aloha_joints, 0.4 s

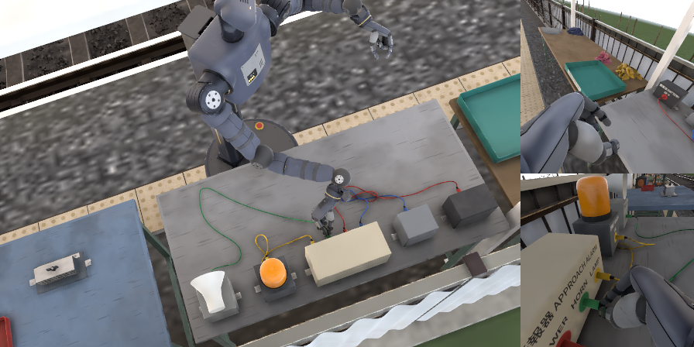R joints 35 0 -17 62 -44 -103 148, 630 -329 50, 52 -41 -75, -62 -78 0, 0, tips 12 39 125, 16 54 126, 6 45 63, -10 43 56, -22 42 51. L joints -14 45 30 131 55 -65 66, 480 340 263, 43 -60 -67, -81 -58 0, 13, tips 15 -27 124, 15 -67 125, 7 -44 74, -10 -40 66, -21 -39 60. Torso joints 779. Base. Camera 867 -868 1930, -29 30 -91, 84 54 -9
[-0.241, 0.790, 0.519, 2.278, 0.959, -1.133, 1.150, 0.13, 0.015, -0.027, 0.124, 0.015, -0.067, 0.125, 0.007, -0.044, 0.074, -0.010, -0.040, 0.066, -0.021, -0.039, 0.060, 0.612, 0.008, -0.293, 1.082, -0.771, -1.794, 2.591, 0.00, 0.012, 0.039, 0.125, 0.016, 0.054, 0.126, 0.006, 0.045, 0.063, -0.010, 0.043, 0.056, -0.022, 0.042, 0.051, 0.779, 0.000, 0.000, 0.000]

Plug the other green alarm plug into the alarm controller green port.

[-0.262, 0.783, 0.546, 2.277, 0.978, -1.126, 1.132, 0.13, 0.015, -0.028, 0.124, 0.015, -0.067, 0.125, 0.006, -0.044, 0.074, -0.010, -0.040, 0.065, -0.021, -0.039, 0.060, 0.600, 0.004, -0.302, 1.107, -0.782, -1.808, 2.590, 0.00, 0.017, 0.062, 0.116, 0.021, 0.029, 0.115, 0.006, 0.044, 0.063, -0.010, 0.042, 0.056, -0.022, 0.042, 0.051, 0.779, 0.000, 0.000, 0.000]
